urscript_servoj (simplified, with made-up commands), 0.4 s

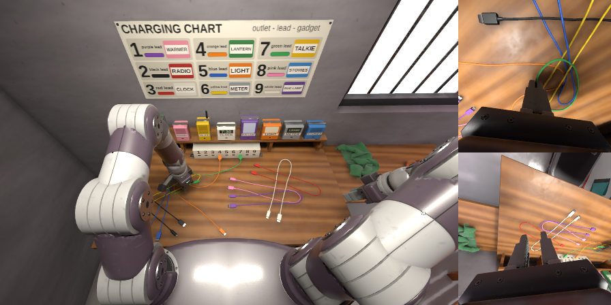R joints 56 -2 45 96 26 45 -104, 296 -419 1028, 23 21 -95, -48 87 7, 26. L joints 1 32 34 99 1 15 -47, 411 192 869, 0 0 -100, 71 70 0, 3. Torso joints 754. Base. Head 0 52. Camera 17 -1 1623, 61 0 -79, 0 -100 0
right: servoj([0.9835, -0.0275, 0.7928, 1.6810, 0.4477, 0.7910, -1.8112])
right: rq_move(185)
left: servoj([0.0139, 0.5594, 0.5943, 1.7192, 0.0088, 0.2628, -0.8156])
left: rq_move(248)
set_torso([0.754])
set_base([0.000, 0.000, 0.0000])
set_head([-0.0020, 0.9078])

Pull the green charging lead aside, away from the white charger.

right: servoj([0.9826, -0.0272, 0.7927, 1.6807, 0.4475, 0.7904, -1.8103])
left: servoj([0.1092, 0.5376, 0.5603, 1.7071, 0.0082, 0.3300, -0.6064])
left: rq_move(255)
set_base([0.000, 0.000, 0.0001])
